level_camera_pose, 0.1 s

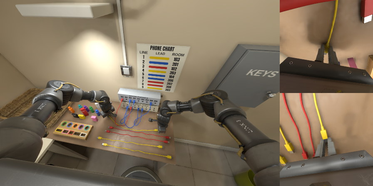R 160 759 316, 0 100 0, 1 0 100, 10. L -284 758 451, -15 97 17, -73 1 -69, 14. Base. Camera 1572, 0 72 70, 100 0 0
R540690329500600500501500600010 L429689363485597517427501431014 B500500500

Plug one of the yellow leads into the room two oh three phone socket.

R540688328500600500501500600000 L429688362485597517427501431000
